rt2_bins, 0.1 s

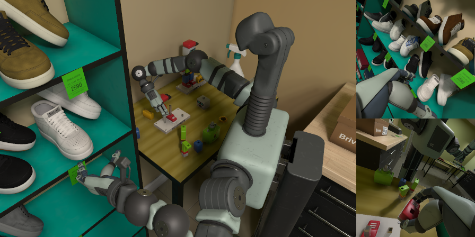R 485 -254 138, -26 -26 -93, -71 71 0, 47, tips 12 8 105, 19 67 105, 5 68 105, -8 35 47. L 375 304 436, 55 -82 -12, -77 -56 30, 81, tips 13 10 103, 18 -89 104, 3 -89 105, -11 -90 102. Base. Camera 8 647 986, 31 -68 -66, -91 -42 1

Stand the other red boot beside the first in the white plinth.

0 128 124 129 128 128 142 153 128 128 128 128 128 128 128 128 128 128 128 128 128 128 128 128 128 128 0 128 128 128 128 128 128 128 128 128 128 128 128 128 128 128
